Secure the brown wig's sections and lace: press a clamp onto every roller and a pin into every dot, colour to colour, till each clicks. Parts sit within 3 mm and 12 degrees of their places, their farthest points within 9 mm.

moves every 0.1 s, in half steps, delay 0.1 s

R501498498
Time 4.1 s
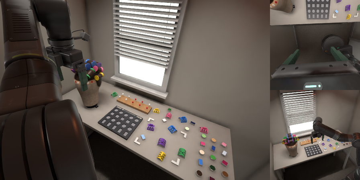C534 R446565350500600500590500456110e477533267

R503494497
R503484497e500484500
R503468497e501468498
R501456498e500458500
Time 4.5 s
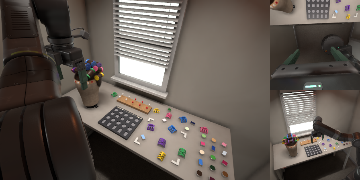C534 R446563350500600500590500456110e477532267

R501448498e497458503
R501446498e499458502
R503450497e500456500
R503456497e500456500
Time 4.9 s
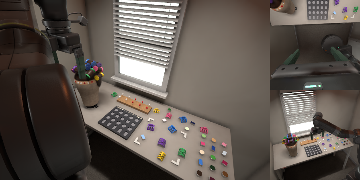C534 R446552350500600500590500456110e476523267

R503456497e500458500
R501454498e500458500
R501454498e500456500
R501456498e500456500
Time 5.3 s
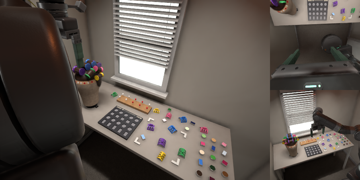C534 R446542350500600500590500456110e476514267

R503458497e500456500
R503464497e503456497
R503476497e503464497
hold
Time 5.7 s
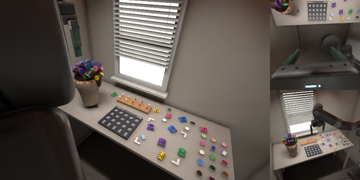C534 R446534350500600500590500456110e477504267

hold
hold
hold
R503496497
B502502500
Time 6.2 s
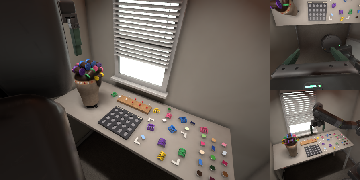C534 R446534350500600500590500456110e477502267

B508506500
B515512500
B522518500
B528524500
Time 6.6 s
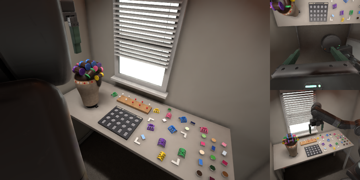C534 R444533355500600500590500456110e475502270

B534528499
B540532499
B544536500
B548540500
